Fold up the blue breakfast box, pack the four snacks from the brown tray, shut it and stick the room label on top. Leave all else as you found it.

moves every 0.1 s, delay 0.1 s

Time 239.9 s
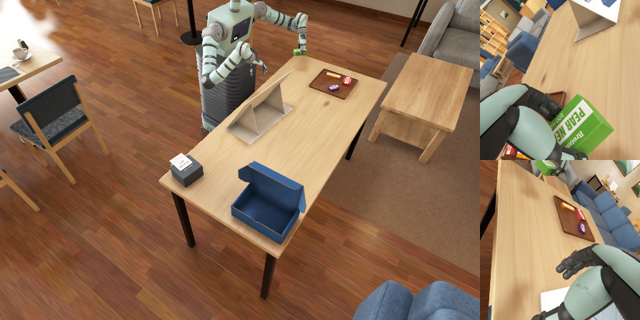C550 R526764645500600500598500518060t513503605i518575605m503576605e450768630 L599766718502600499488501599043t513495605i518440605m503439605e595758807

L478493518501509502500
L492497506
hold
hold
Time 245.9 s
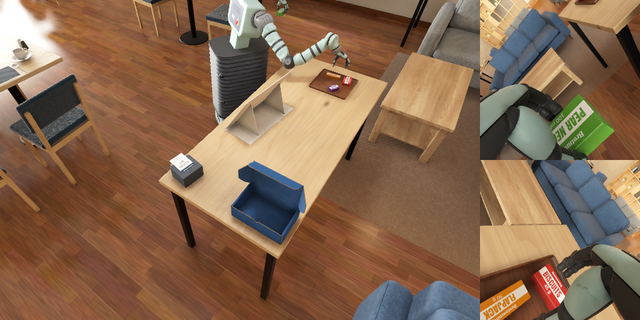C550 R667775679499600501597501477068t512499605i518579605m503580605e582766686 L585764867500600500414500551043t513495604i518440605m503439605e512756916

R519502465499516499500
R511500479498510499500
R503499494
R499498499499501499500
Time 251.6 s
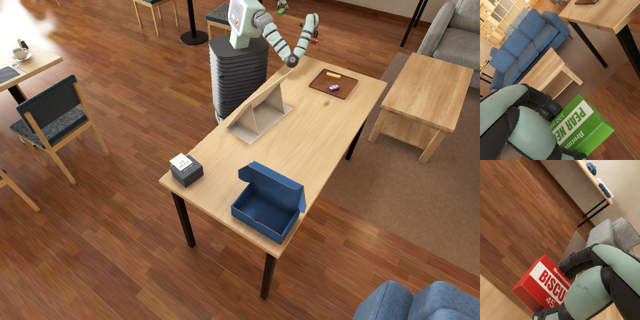C550 R627766760500600499554500584047t513507605i518566605m503566605e588770695 L585764867500600500414500551043t513495604i518440605m503439605e513756916

R477492534501483501500e516496519
R485495520501489500500e510499513
hold
hold
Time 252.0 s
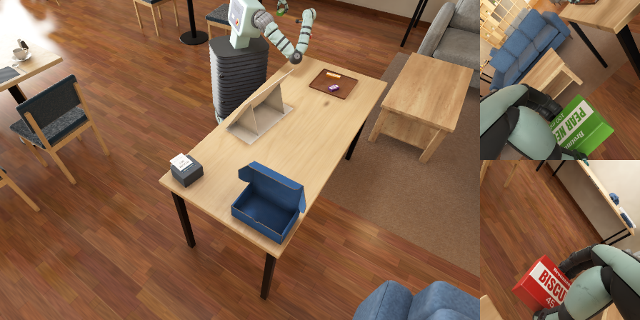C550 R620764771501600499535500593047t513507605i518566605m503566605e592769699 L585764868500600500414500551043t513495604i518440605m503439605e512756916

R499498500
hold
B496498499
B490496496
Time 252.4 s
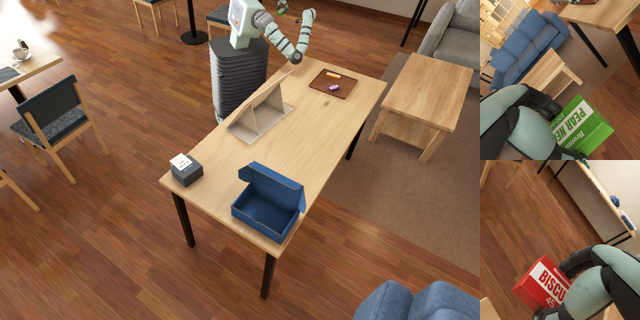C550 R620764771500600500535500593047t513507605i518566605m503566605e592769699 L585764867500600500414500551043t513495604i518440605m503439605e512756915

B483493493
B475489490
B468486487
B463484484
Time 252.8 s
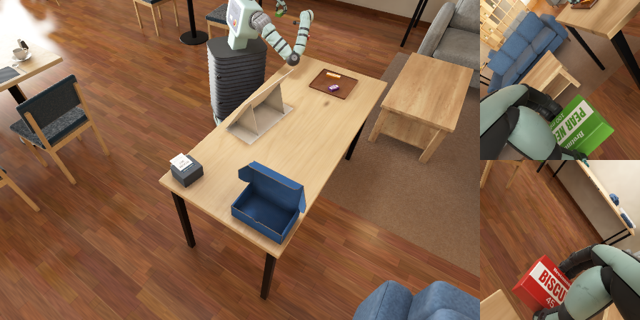C550 R612764762500600500538500593047t513507605i518566605m503566605e580769688 L579764859500600500415500553043t513495604i518440605m503439605e507756907

B457482482
B452479480
B447477478
B443476476
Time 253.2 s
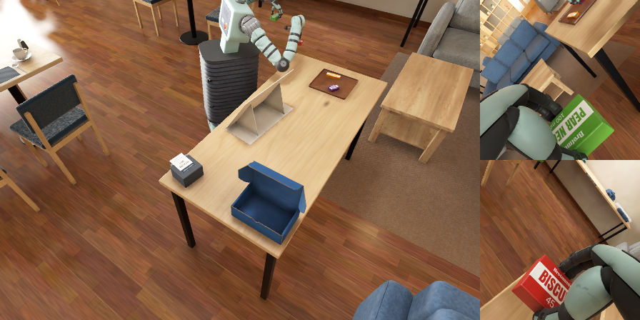C550 R592764738500600500544500590047t513507605i518566605m503566605e557769668 L566764837500600500419500559043t513495604i518440605m503439605e498756891

R498498498 B440475475
B438474475
B437473474
B436473473
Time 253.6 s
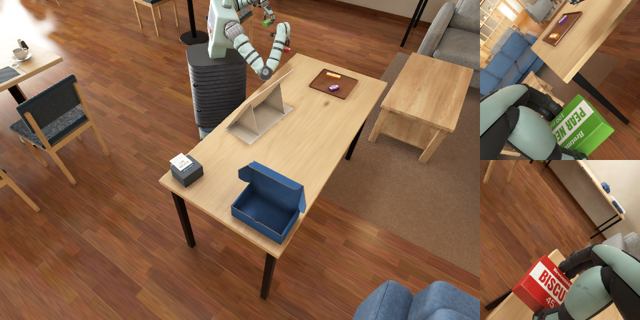C550 R565764711500600500551500586047t513507605i518566605m503566605e526769645 L547764811500600500424500565043t513495604i518440605m503439605e484756871

B436474474
B438474474
B440475475
B442476476
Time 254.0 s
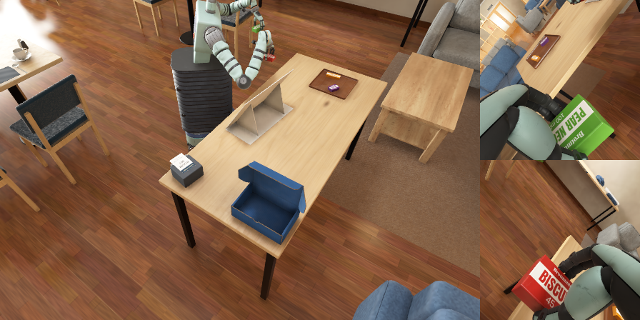C550 R536764686500600500558500582047t513507605i518566605m503566605e491769623 L526764788500600500429500571043t513495604i518440605m503439605e468756852

B447477478
B451479480
B456481482
B462484484
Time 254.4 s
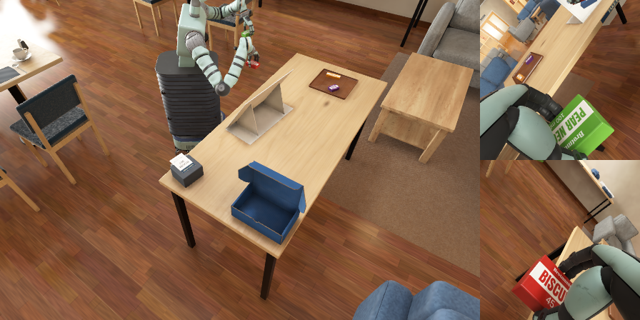C550 R512764667500600500563500578047t513507605i518566605m503566605e463769608 L508764770500600500434500575043t513495604i518440605m503439605e455756838

B468486486
B474489489
B481492492
B489495495
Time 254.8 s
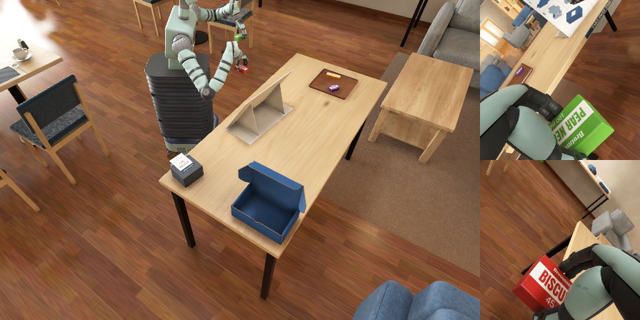C550 R498764658500600500565500576047t513507605i518566605m503566605e448769601 L498764761500600500437500578043t513495604i518440605m503439605e447756831

hold
B499497499
B498493498
R497498499500500500500 B496489497
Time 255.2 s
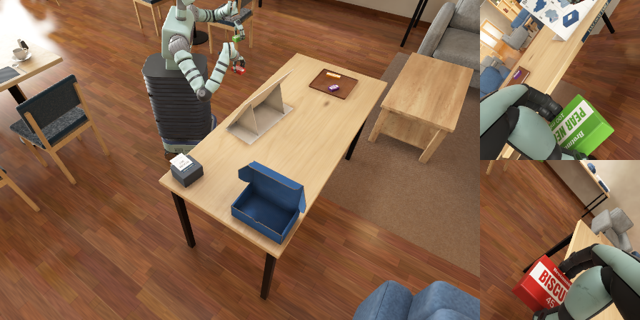C550 R497764657500600500566500575047t513507605i518566605m503566605e445769599 L498764760500600500437500578043t513495604i518440605m503439605e447756829

B495484495
R497498497 B493479493
B492475491
B490470489
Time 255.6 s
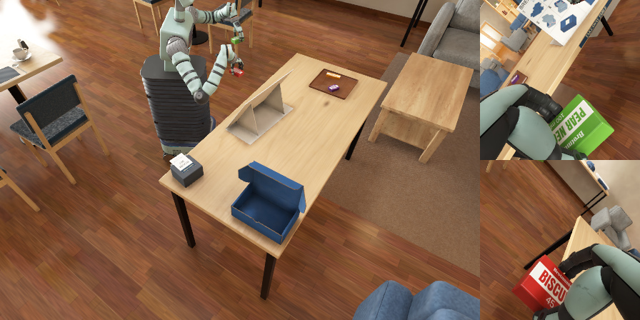C550 R492764647500600500567500574047t513507605i518566605m503566605e439769589 L495764750500600500439500579043t513495604i518440605m503439605e446756819

B489466488
B488462487
B486458485
B484454484
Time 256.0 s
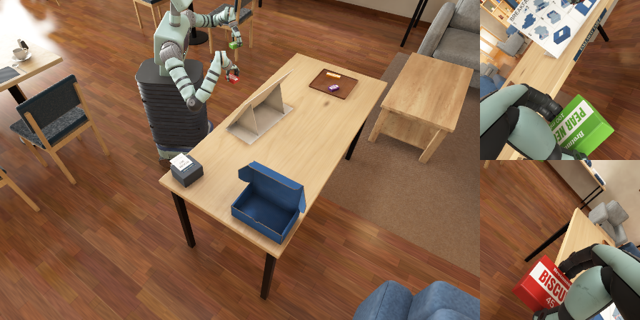C550 R485764628500600500570500571047t513507605i518566605m503566605e428769570 L491764730500600500442500581043t513495604i518440605m503439605e444756800

B483451483
B482448481
B481445480
B481442480
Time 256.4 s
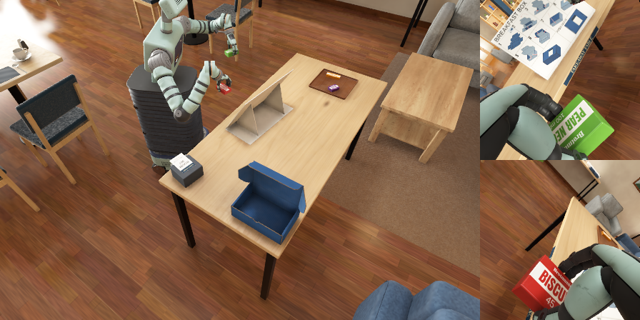C550 R471764600500600500574500567047t513507605i518566605m503566605e411769545 L483764702500600500447500585043t513495604i518440605m503439605e440756773

B480440479
B478437478
B478435477
B477434477
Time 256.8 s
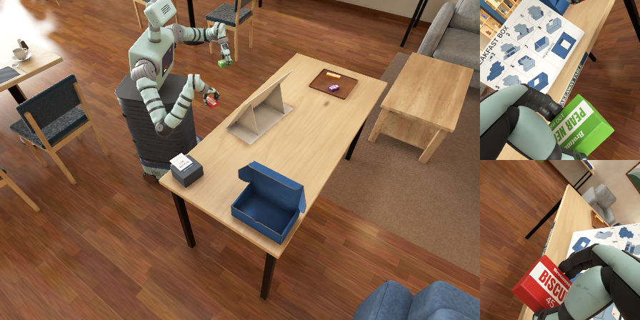C550 R451764563500600500579500561047t513507605i518566605m503566605e390769516 L471764664500600500453500588043t513495604i518440605m503439605e434756742

B477433477
B477432476
B476432476
B476431476
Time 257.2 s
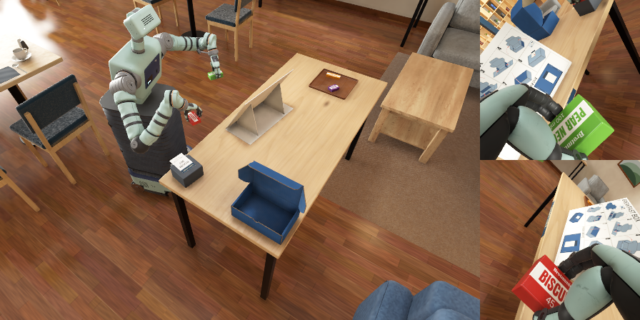C550 R431764533500600500583500556047t513507605i518566605m503566605e364769487 L458764632500600500459500591043t513495604i518440605m503439605e425756709

B476431476
B476432476
B477432476
B478433476
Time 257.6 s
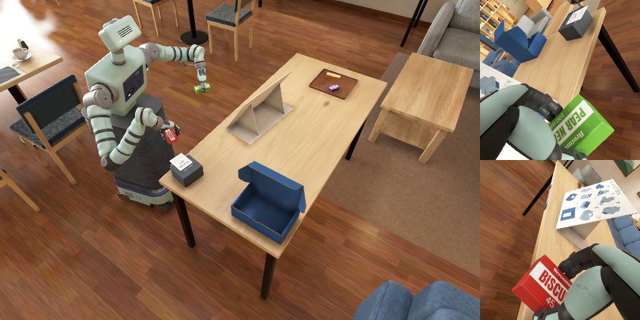C550 R406764500500600500587500550047t513507605i518566605m503566605e335769459 L439764597500600500466500594043t513495604i518440605m503439605e413756676

B478435477
B478437478
B479439478
B480441479
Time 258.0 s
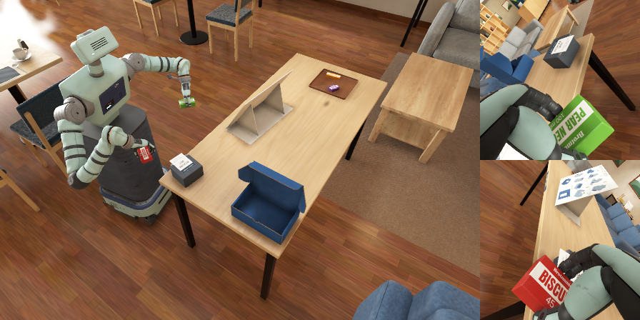C550 R377764468500600500590500543047t513507605i518566605m503566605e307769435 L418764561500600500474500596043t513495604i518440605m503439605e400756646

B481444480
B482447482
B483450483
B484453483
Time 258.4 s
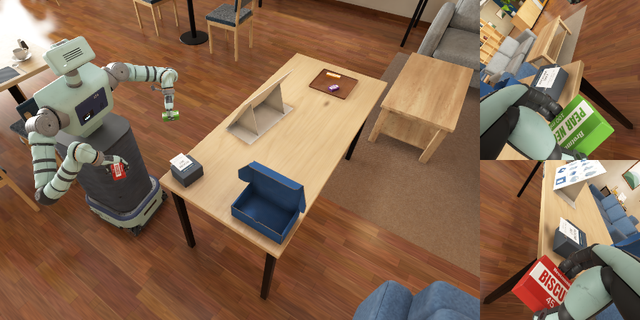C550 R356764447500600500592500538047t513507605i518566605m503566605e282769417 L402764539500600500478500598043t513495604i518440605m503439605e387756622

B485457484
B486460486
B488464488
B490469489
